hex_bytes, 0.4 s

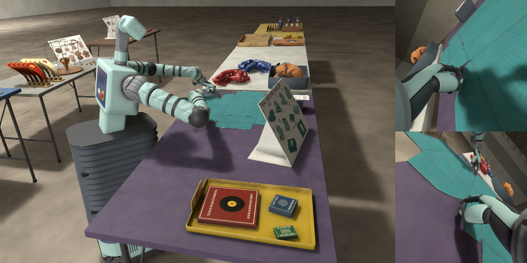R -11 695 1612, 2 100 6, 36 -6 93, 0, tips 27 66 80, 25 91 102, 4 34 54. L 53 698 2002, 8 100 -1, -99 8 7, 0, tips 27 -66 79, 22 -95 101, 5 -34 53. Base. Camera 698, -3 43 90, 100 6 0

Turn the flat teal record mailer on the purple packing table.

7B7923801755800830FFF8008008008008008008008008008F17ED7E97E8801821FFF8008008007FE8007FF800800800800800800
